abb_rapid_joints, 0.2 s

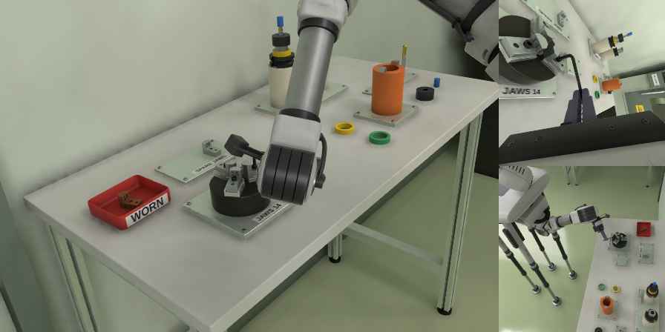R joints -5 121 -122 133 -101 112 87, 589 169 100, 74 -55 -39, 20 -37 91, 4. Torso joints 601. Base. Camera -34 590 503, 77 -42 -48, -51 -86 -8
MoveAbsJ [-5.3,121.5,-122.4,132.9,-101.0,111.6,87.2], vmax, fine, tool0;
g_MoveTo 4.1;
Set_torso [601.4];
Set_base [0.0,0.0,0.0];

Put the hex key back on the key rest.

MoveAbsJ [-4.7,121.7,-121.4,132.3,-99.8,111.0,86.0], vmax, fine, tool0;
g_MoveTo 0.0;
Set_base [0.0,-0.1,0.0];
